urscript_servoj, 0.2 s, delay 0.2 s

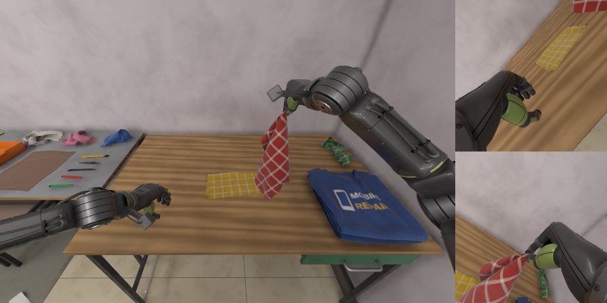R joints 81 39 -52 106 34 -84 50, 606 -176 1197, 51 0 -86, 86 0 51, 0, tips 13 41 125, 17 50 125, 6 45 63, -10 44 56, -22 42 51. L joints 73 70 -88 128 38 -49 56, 457 215 922, 17 -5 -98, -93 33 -18, 32, tips 15 -23 125, 21 -71 125, 4 -70 125, -13 -71 121, -27 -72 109. Torso joints 421. Base. Head 0 36. Camera 110 1 1405, 81 0 -59, 0 -100 0
servoj([1.4155, 0.6809, -0.9037, 1.8575, 0.5991, -1.4595, 0.8804]) # right
rq_move(255) # right
set_thumb([0.013, 0.041, 0.125]) # right
set_index([0.017, 0.050, 0.125]) # right
set_middle([0.006, 0.045, 0.063]) # right
set_ring([-0.010, 0.044, 0.056]) # right
set_little([-0.022, 0.042, 0.051]) # right
servoj([1.2678, 1.2170, -1.5409, 2.2290, 0.6593, -0.8630, 0.9761]) # left
rq_move(169) # left
set_thumb([0.015, -0.023, 0.125]) # left
set_index([0.021, -0.071, 0.125]) # left
set_middle([0.004, -0.070, 0.125]) # left
set_ring([-0.013, -0.071, 0.121]) # left
set_little([-0.027, -0.072, 0.109]) # left
set_torso([0.421])
set_base([0.000, 0.000, 0.0000])
set_head([0.0005, 0.6284])

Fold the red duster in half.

servoj([1.4193, 0.6622, -0.9099, 1.8604, 0.5879, -1.4745, 0.8918]) # right
set_thumb([0.017, 0.063, 0.116]) # right
set_index([0.021, 0.030, 0.116]) # right
set_little([-0.021, 0.042, 0.051]) # right
servoj([1.2466, 1.2292, -1.5322, 2.2574, 0.5969, -0.8431, 1.0103]) # left
rq_move(139) # left
set_thumb([0.015, -0.017, 0.124]) # left
set_index([0.021, -0.077, 0.125]) # left
set_middle([0.004, -0.076, 0.125]) # left
set_ring([-0.013, -0.077, 0.121]) # left
set_little([-0.027, -0.079, 0.109]) # left
set_head([0.0005, 0.6302])
